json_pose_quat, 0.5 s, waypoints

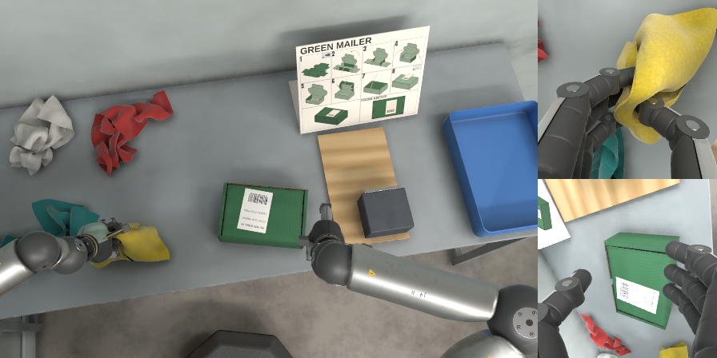R 510 -183 219, 46 1 -89, -89 0 -46, 69, tips 0 -44 145, 23 43 147, 0 43 147, -23 43 147. L 466 327 124, 38 -5 -93, -84 -45 -32, 0, tips 0 9 144, 23 2 144, 0 -9 148, -23 1 144. Base. Camera 259 -79 1302, 32 3 -95, 9 -100 0
{"right": {"position": [0.510, -0.183, 0.219], "rotation": [0.170, -0.688, 0.686, -0.164], "gripper": 0.069, "thumb": [0.000, -0.044, 0.145], "index": [0.023, 0.043, 0.147], "middle": [0.000, 0.043, 0.147], "ring": [-0.023, 0.043, 0.147]}, "left": {"position": [0.466, 0.327, 0.124], "rotation": [0.080, -0.833, 0.519, -0.176], "gripper": 0.000, "thumb": [0.000, 0.009, 0.144], "index": [0.023, 0.002, 0.144], "middle": [0.000, -0.009, 0.148], "ring": [-0.023, 0.001, 0.144]}, "base": [0.000, 0.000, 0.000]}

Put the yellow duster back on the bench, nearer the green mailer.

{"right": {"position": [0.511, -0.184, 0.219], "rotation": [0.169, -0.688, 0.686, -0.164], "gripper": 0.070}, "left": {"position": [0.417, 0.364, 0.071], "rotation": [0.063, -0.852, 0.502, -0.134], "thumb": [0.000, -0.002, 0.138], "index": [0.023, 0.003, 0.143], "middle": [0.000, 0.002, 0.143], "ring": [-0.023, 0.003, 0.144]}, "base": [0.000, 0.000, 0.001]}
